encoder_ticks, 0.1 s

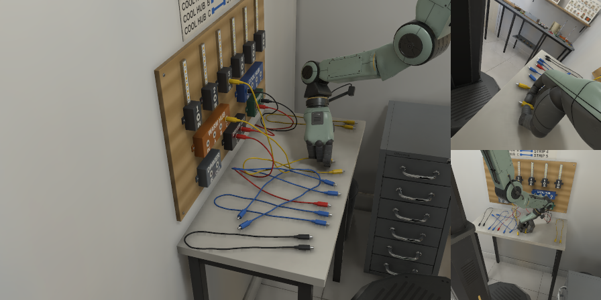R joints 5 10 57 26 -95 -126, 384 46 1, -12 -7 -99, -50 87 0, 0, tips 22 44 128, 24 68 130, 8 54 76, -14 52 67. Torso joints 820. Base. Camera -223 1051 780, 61 -59 -53, -72 -69 -6
2102,2166,2697,2339,964,613,0,22,44,128,24,68,130,8,54,76,-14,52,67,820,0,0,2048

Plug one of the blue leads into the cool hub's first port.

2102,2166,2697,2339,964,613,0,26,63,118,29,51,118,8,53,76,-14,51,68,820,0,0,2048
